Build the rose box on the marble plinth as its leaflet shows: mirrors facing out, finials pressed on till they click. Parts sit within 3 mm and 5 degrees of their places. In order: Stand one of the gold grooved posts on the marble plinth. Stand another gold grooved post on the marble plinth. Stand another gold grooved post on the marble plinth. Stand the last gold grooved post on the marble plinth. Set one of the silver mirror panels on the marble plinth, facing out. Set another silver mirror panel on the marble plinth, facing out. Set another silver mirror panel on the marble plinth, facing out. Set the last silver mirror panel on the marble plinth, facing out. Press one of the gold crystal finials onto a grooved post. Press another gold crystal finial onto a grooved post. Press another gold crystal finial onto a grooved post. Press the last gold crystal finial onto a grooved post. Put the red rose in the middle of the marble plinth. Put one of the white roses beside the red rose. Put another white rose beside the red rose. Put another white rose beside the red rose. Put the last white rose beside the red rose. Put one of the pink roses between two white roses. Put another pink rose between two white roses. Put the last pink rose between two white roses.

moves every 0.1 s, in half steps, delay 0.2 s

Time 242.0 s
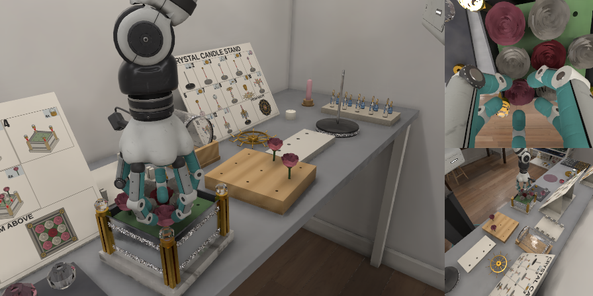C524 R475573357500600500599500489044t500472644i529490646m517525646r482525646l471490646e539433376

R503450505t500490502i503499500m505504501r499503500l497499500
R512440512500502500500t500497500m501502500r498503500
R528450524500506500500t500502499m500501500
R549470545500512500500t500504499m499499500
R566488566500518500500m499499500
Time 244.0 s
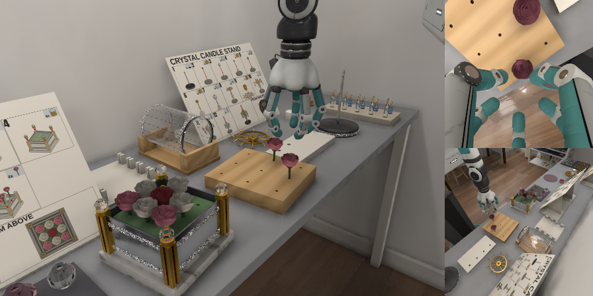C524 R535567419500600500578500437054t500465646i533490646m521528646r479528646l467489646e558405413

hold
hold
R502514504
R502530504
R502540504
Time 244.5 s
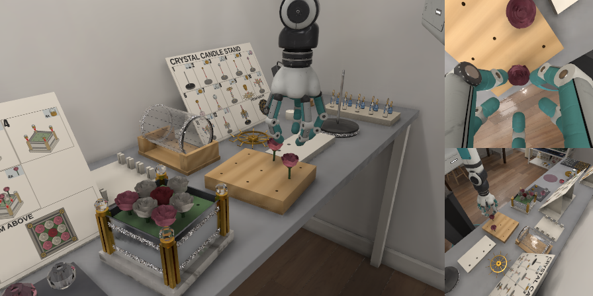C524 R536570420500600500577500437054t500465646i533490646m521528646r479528646l467489646e556407415

R504542503
R503540501
R503534501
R503524501
R503516501
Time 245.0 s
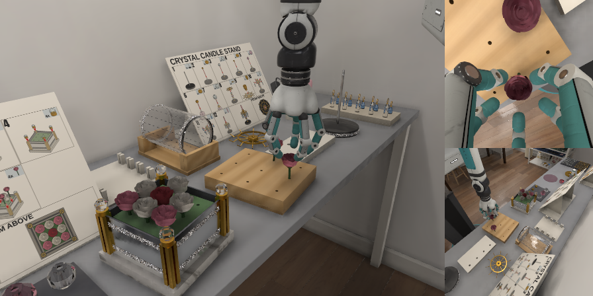C524 R536580420500600500577500437054t500465646i533490646m521528646r479528646l467489646e548416417

hold
hold
R503498501
Rt500503500i497501500m498498500r502498500l503501500
Rt500506500i494502500m496495500r504495500l506502500
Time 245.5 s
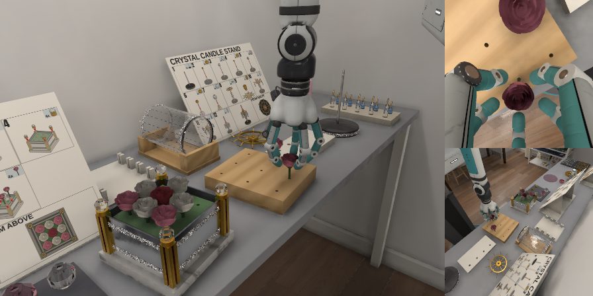C524 R536584420500600500577500437054t500465646i533490646m521528646r479528646l467489646e545420418

Rt500509500i491503500m494492500r506492500l509503500
Rt500505500i496501500m497496500r503496500l504501500
Rt500507497i489503496m493491496r506491496l510504496
Rt500501500i499500500m499499500r500499500l501500500
Rr500500501l500500501
